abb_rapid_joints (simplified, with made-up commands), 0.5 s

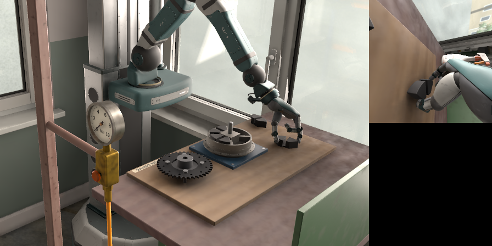R joints -10 30 113 -10 -47, 650 86 38, 38 -38 -84, 70 71 0, 38, tips 15 10 124, 15 82 125, 6 43 74. Torso joints 487. Base. Camera 1346 -1220 705, -61 69 -40, 74 68 4
MoveAbsJ [-9.6,29.8,112.7,-10.2,-46.8], v10, fine, tool0;
g_MoveTo 38.0;
Set_thumb [15.3,10.0,124.3];
Set_index [15.2,82.5,125.4];
Set_middle [6.3,43.5,74.5];
Set_torso [486.5];
Set_base [0.0,0.0,0.0];

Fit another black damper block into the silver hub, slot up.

MoveAbsJ [-9.7,28.2,112.6,-8.5,-46.8], v20, fine, tool0;
g_MoveTo 22.0;
Set_thumb [15.2,17.1,124.3];
Set_index [15.0,74.2,125.5];
Set_middle [6.3,43.6,69.8];
Set_base [0.1,0.0,0.0];
